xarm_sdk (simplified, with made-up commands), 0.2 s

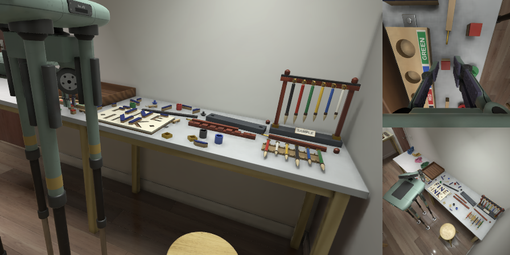R 501 209 836, 0 0 -100, -97 25 0, 33. Base. Camera -710 -598 1243, 93 8 -36, 12 -99 8
arm.set_servo_cartesian([501.0, 209.2, 835.7, -179.8, -0.1, -104.7])
arm.set_gripper_position(232)
base.move(0.0, 0.0, 0.0)

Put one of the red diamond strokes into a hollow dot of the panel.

arm.set_servo_cartesian([500.8, 209.0, 829.6, -179.8, -0.1, -104.7])
base.move(0.0, -0.1, 0.0)
